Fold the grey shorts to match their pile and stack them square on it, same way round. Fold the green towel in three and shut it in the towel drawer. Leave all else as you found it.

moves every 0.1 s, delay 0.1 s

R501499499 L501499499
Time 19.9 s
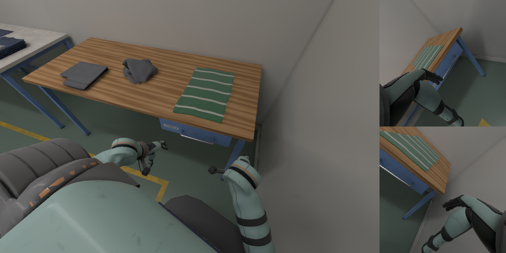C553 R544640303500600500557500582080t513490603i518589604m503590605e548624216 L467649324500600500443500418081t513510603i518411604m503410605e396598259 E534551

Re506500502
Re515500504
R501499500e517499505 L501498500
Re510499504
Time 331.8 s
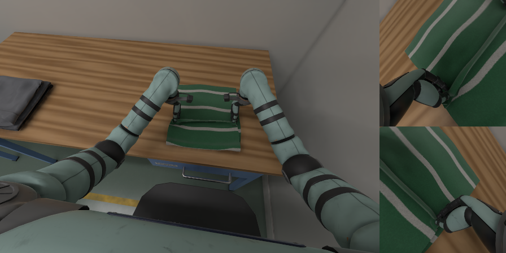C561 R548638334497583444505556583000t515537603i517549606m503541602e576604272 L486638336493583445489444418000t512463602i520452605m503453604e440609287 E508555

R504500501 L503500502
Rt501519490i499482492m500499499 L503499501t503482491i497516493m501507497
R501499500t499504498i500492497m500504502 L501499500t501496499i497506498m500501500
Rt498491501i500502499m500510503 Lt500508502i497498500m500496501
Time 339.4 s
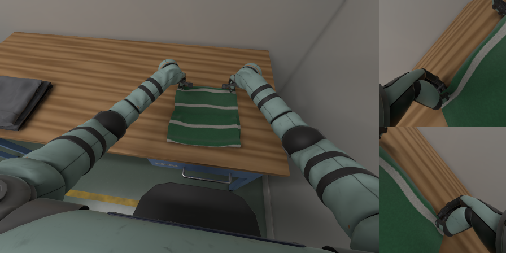C561 R552642380500600500505500600001t514535601i518550603m503549603e573590286 L492643386500600500480500402001t514464601i517450604m504450603e443594302 E508555

R500500496t502522489i496482493m501492497 L499499497t502480490i498519492m501508497
R500500496 L499500497t501478489m501509497
Rt502523488i492486494m500491496 L499500497m500509496
R501501496t502524488m500490496 L499500497
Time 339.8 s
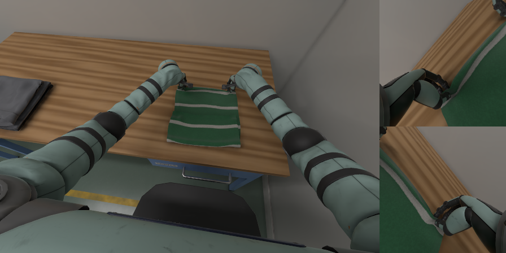C561 R552642379500600500505500600000t515535602i525545604m504549604e574591285 L492642385500600500480500402000t515464601i524453604m504451604e443594302 E508555

Ri492485493 Lt501478488m500509496
Rt502524487m500489495 Li492517492m501510496
Rt503524487i493483492
Ri498480490 L499500499
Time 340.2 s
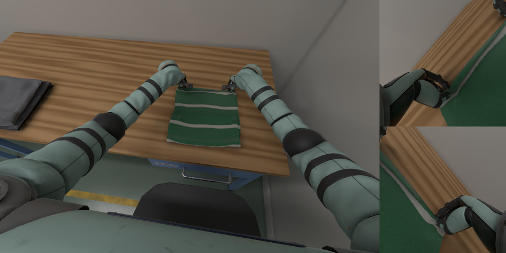C561 R552642379500600500505500600000t512536602i520547605m504548605e574592285 L492642384500600500480500402000t515463601i524453604m503452604e443595302 E508555

Rt506524487 Lt502478488i493518492
Lt502477488
hold
Li495519490m500510495
R502501498 L499499499i495520490
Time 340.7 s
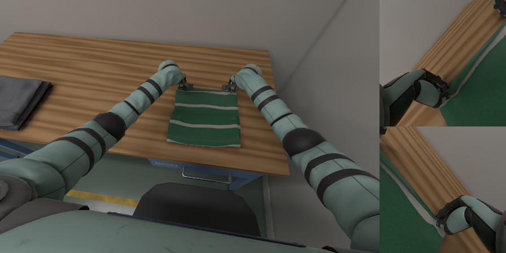C561 R552642379500600500505500600000t511536602i519547605m503547604e574592285 L492642384500600500480500402000t513463602i521452605m504452605e443595302 E508555

R502498498501500500500 L499496499501500500500
R502493497502500499500 L498492498503500500500t504477487i497521490
R501489495503500499500 L498488496503500500500
R500487494503500500500i497480490 L499487494503500499500m502511495
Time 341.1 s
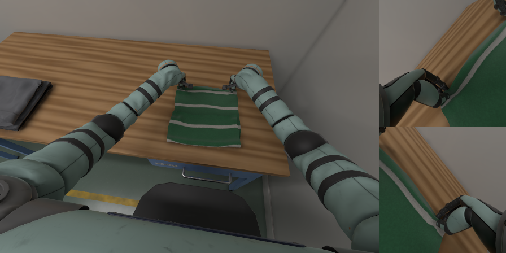C561 R552640378500600502504498600000t511536602i519547605m502547604e575593283 L492640384501600503480503402000t512463602i519452605m502452605e441595301 E508555

R500487493503500500500 L499487494503500499500
R500486492504500500500 L499486494504500500500t505476487
R501485491505500500500 L499485492505500499500e490503496
R500484490506500500500e512506490 L499484490506501499500
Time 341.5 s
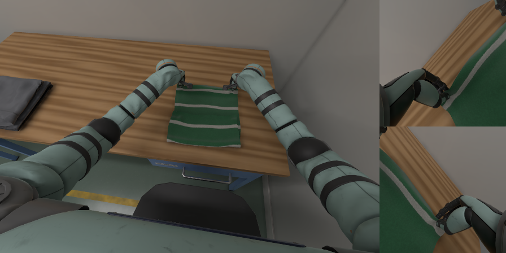C561 R552635375500600508504492600000t511536602i519547605m502547604e578596280 L492635382502600508480508402000t512463602i518452605m504452605e438598299 E508555

R500483487507500499500 L498483488507501499500
R500483485508500499500 L497482487508500498500i498522489
R500483485508500500500 L498484485507501498500
R500485485507500500500 L498486485507501499500
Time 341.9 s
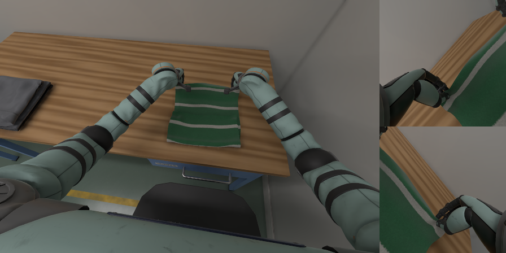C561 R551628370501598519504481598000t511537602i519547605m502547604e583600274 L491628377505598519479519404000t512463602i518452606m504452605e433601295 E508555

R500488486507500500500 L498487486507501499500
R500489486508499500500 L498489486507501498500
R500490485508499500500 L498491486508501498500
R499491485507499499500 L498492486508501499500
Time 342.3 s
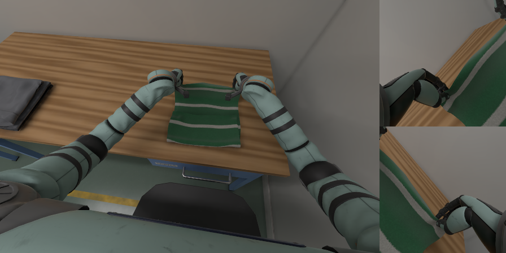C561 R551623366501596529504471596000t511537602i519547605m502547604e586604267 L490623372507596528479529407000t512463602i518452606m504452605e428605289 E508555

R499492485507499499500 L498492486507500499500
R500494486507500500500 L498493486507500498500
R501496491505500500500 L499496491
R501498496
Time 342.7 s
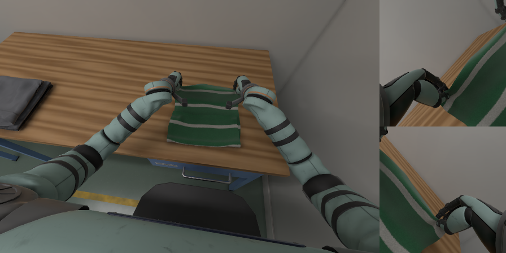C561 R550620359501592540503460592000t511537602i519548605m502547604e588608260 L490620366510592539479540411000t512463602i518452606m504452605e424608284 E508555

hold
hold
hold
hold
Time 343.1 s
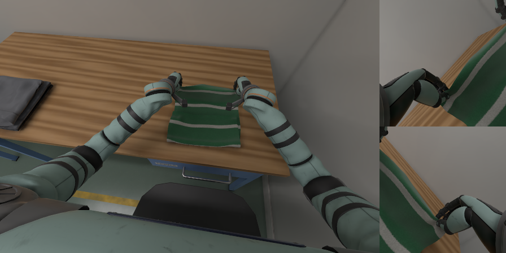C561 R550620359501591541502459591000t511537602i519548605m502547604e588609259 L490620366510592539479540411000t512463602i518452606m504452605e424608283 E508555

B499500500
B491500500
B477500500
B463500501
B453500501
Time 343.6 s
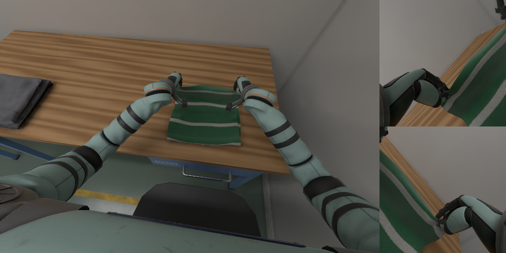C561 R550621358501592540503460592000t511537602i519548605m502547604e588608256 L490621364510592538479539411000t512463602i518452606m504452605e424608279 E508555

B450500500
B455500500
B467500501
B482500501
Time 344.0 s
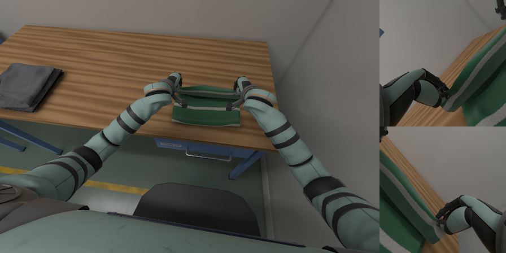C560 R550619359501591542502458591000t511537602i519548605m502547604e589609259 L490619366510591540479541411000t512463602i518452606m504452605e424609282 E508555

hold
hold
hold
hold
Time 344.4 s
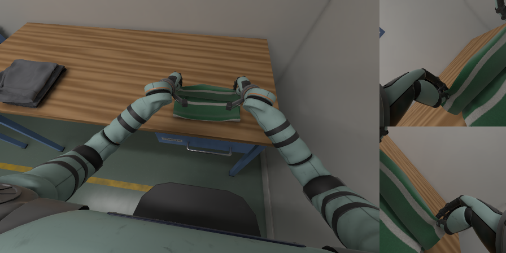C561 R550621359501591541502459591000t511537602i519548605m502547604e588608259 L490621366510592539479540411000t512463602i518452606m504452605e424608283 E508555

hold
hold
hold
hold
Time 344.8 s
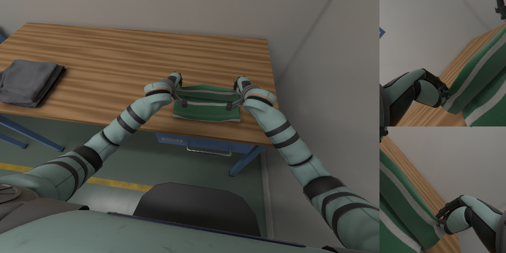C561 R550620359501591541502459591000t511537602i519548605m502547604e589609260 L490620366510591539479540411000t512463602i518452606m504452605e424609283 E508555

hold
R500498499 L500498499
hold
R500501495502500500500 L499500495502500500500
